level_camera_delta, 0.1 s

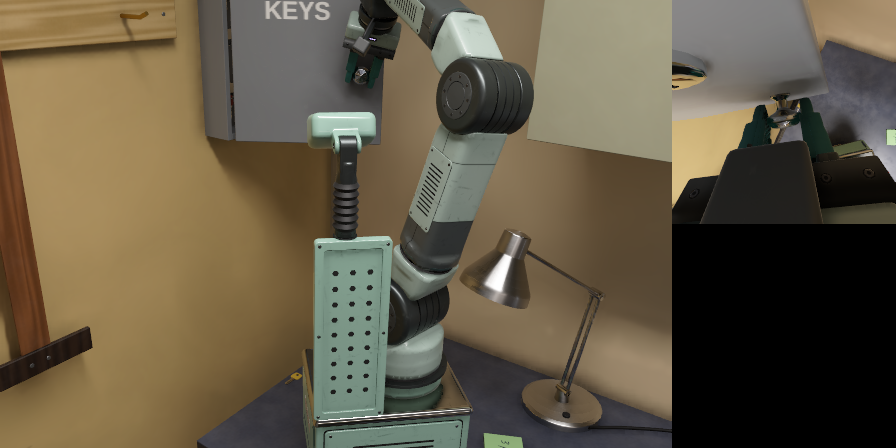R 51 175 1230, -17 83 53, 97 22 -4, 34. Camera 877, 1 36 93, 100 -2 0

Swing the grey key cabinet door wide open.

R489499462499517500494
